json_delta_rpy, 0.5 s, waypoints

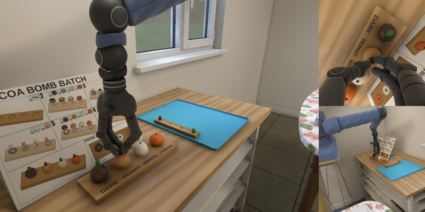R 656 249 83, 0 0 -100, 77 64 0, 3, tips 0 -13 177, 15 15 179, -15 10 177. Base. Camera 173 450 415, 76 -54 -37, -58 -81 -1

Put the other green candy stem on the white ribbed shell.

{"arm": {"position": {"x": -0.1, "y": 0.1, "z": 0.1}, "grip": 0.10, "thumb": {"thumb_x": 0.0, "thumb_y": -5.9, "thumb_z": 0.0}, "index": {"index_x": 0.0, "index_y": 3.6, "index_z": 0.0}, "middle": {"middle_x": 0.0, "middle_y": 6.9, "middle_z": 0.5}}, "base": {"forward": 0.0, "left": -0.1, "turn_left": 0.0}}
